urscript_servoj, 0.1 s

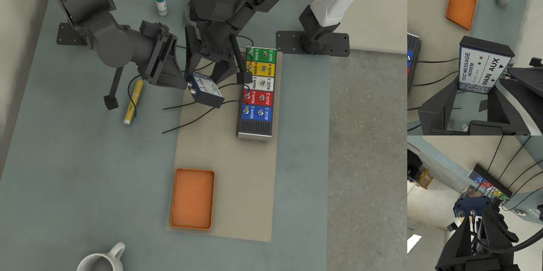R joints 35 -16 114 42 46 -83, 287 -35 209, -2 84 -55, -71 -39 -58, 27. L joints 65 -17 124 35 98 -111, 265 5 166, 38 -50 -78, 0 -84 54, 60. Camera 614 36 929, -29 -2 -96, -5 100 -1
servoj([0.6089, -0.2877, 1.9915, 0.7362, 0.7976, -1.4523]) # right
rq_move(164) # right
servoj([1.1422, -0.2947, 2.1630, 0.6094, 1.7058, -1.9347]) # left
rq_move(52) # left

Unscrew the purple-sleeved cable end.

servoj([0.5885, -0.2234, 1.9022, 0.7759, 0.7858, -1.0348]) # right
rq_move(165) # right
rq_move(87) # left
